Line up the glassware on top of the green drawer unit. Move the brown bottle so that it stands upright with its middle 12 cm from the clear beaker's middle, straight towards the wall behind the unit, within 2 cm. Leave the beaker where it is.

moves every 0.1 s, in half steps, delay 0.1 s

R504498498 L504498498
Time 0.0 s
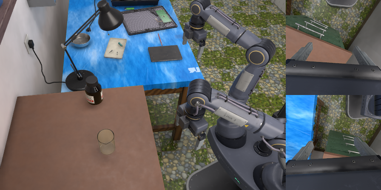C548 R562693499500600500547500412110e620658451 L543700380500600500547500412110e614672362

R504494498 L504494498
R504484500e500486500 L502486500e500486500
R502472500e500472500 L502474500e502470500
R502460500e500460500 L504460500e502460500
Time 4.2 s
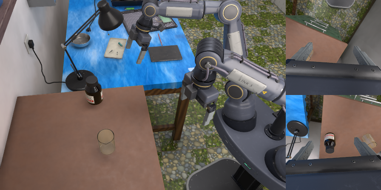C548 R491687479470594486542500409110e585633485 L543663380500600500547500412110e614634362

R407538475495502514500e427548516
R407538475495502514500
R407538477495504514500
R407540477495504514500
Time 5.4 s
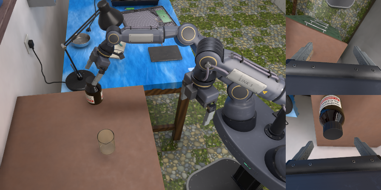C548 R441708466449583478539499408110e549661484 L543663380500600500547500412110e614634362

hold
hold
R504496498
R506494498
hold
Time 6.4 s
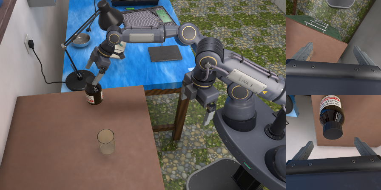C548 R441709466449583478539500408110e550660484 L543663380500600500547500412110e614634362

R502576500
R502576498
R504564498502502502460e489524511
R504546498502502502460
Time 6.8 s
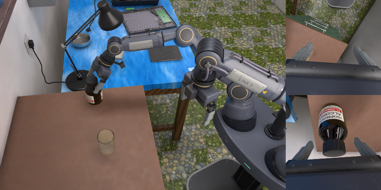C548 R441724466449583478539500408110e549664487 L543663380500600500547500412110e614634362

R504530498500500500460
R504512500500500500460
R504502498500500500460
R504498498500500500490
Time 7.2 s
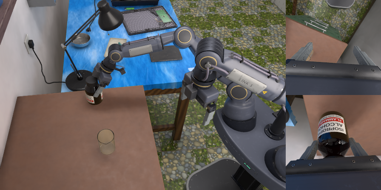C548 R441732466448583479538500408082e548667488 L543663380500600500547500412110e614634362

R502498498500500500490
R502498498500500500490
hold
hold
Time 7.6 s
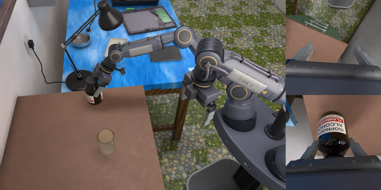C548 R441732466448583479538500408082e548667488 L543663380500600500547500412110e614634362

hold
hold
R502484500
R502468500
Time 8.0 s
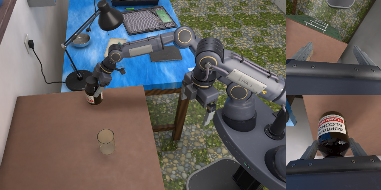C548 R441732466448583479538500408082e548667488 L543663380500600500547500412110e614634362

R502456498
R504456498
R504472500
hold
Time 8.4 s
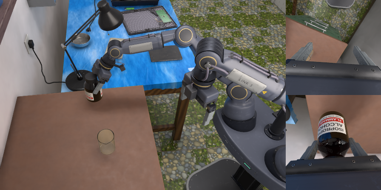C548 R441725466448583479538500408082e549665487 L543663380500600500547500412110e614634362

hold
hold
R503494480
R500494460
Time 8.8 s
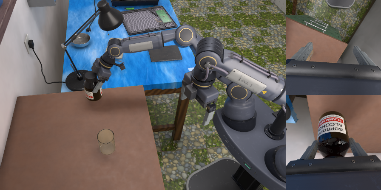C548 R441724467448583479538500408082e549665487 L543663380501600500547500412110e614634362

R498496432
R495498412
R494496397
R494494393
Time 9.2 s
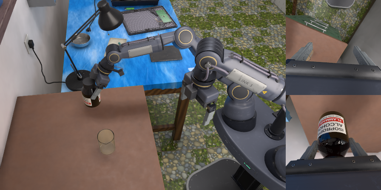C548 R439724453448583479538500408082e546663481 L543663380500600500547500412110e614634362

R494494395
R492494391
R492496393
R494496395
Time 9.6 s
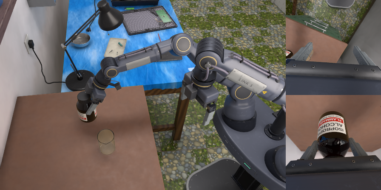C548 R438724433448583479538500408082e541664468 L543663380500600500547500412110e614634362

R494496395e476528432
R494496395
R494498395
R494504401
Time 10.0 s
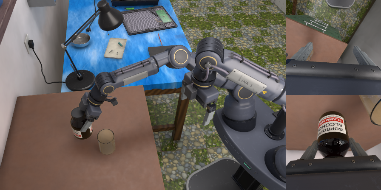C548 R435724408449583479538500408082e537669453 L543663380500600500547500412110e614634362

R497516422500498502500
R501528456
R501526482
R504520494
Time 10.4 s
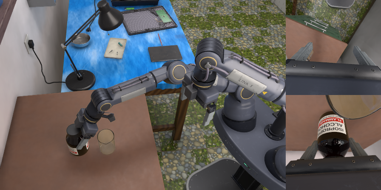C548 R434728392448583479539501408082e534676440 L543663379500600500547500412110e614634362

R504508498
hold
hold
R504500500
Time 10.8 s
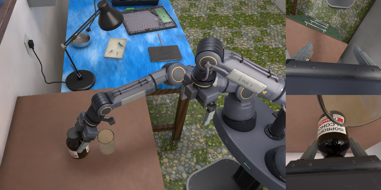C548 R433732391448583478539500408082e534677439 L543663380500600500547500412110e614634362

R504500500500500500528
hold
hold
hold
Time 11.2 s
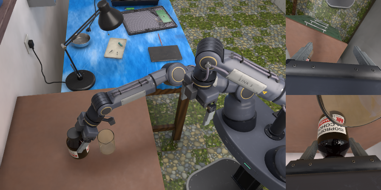C548 R433732391448583478539500408090e534677439 L543663380500600500547500412110e614634362

hold
hold
R504496500
R504482500
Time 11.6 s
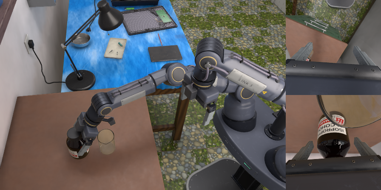C548 R433732391448583478539500408110e534677439 L543663380500600500547500412110e614634362

R504464500
R512440501
R522424505
R539418514
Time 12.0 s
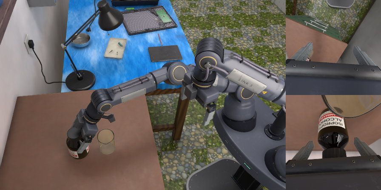C548 R434727391448583478539500408110e535675439 L543663380500600500547500412110e614634362

R557426521
R566432528
R564446528
R551460519e530458536
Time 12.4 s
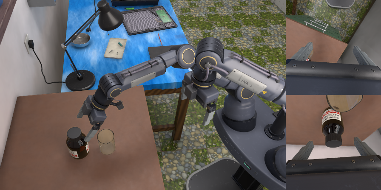C548 R444709395448583478539500408110e543658448 L543663380501600500547500412110e614634362

R537472512
R520486505
hold
hold
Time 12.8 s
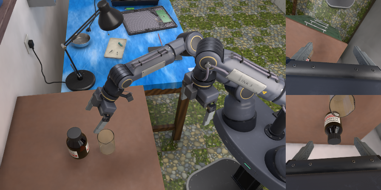C548 R452703398448583478539500408110e548651454 L543663380500600500547500412110e614634362

hold
hold
hold
hold
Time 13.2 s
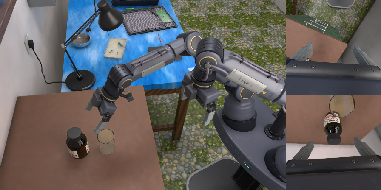C548 R452703398448583478539500408110e548651454 L543663380501600500547500412110e614634362

hold
hold
hold
hold
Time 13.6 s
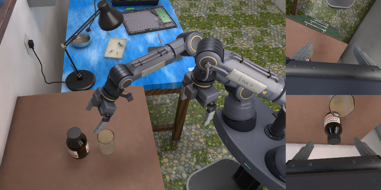C548 R452703398448583478539500408110e548651454 L543663380500600500547500412110e614634362

done
